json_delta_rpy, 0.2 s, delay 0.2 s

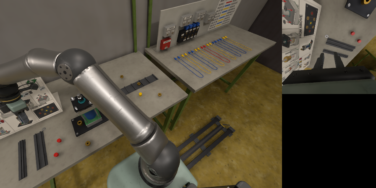R 521 436 153, -12 26 -96, -90 -44 0, 32. Base. Camera -3 110 678, 53 -33 -78, -53 -85 0

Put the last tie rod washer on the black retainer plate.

{"arm": {"position": {"x": 3.0, "y": 0.1, "z": -29.7}, "rotation": {"roll": -3.7, "pitch": -3.1, "yaw": 9.3}}}
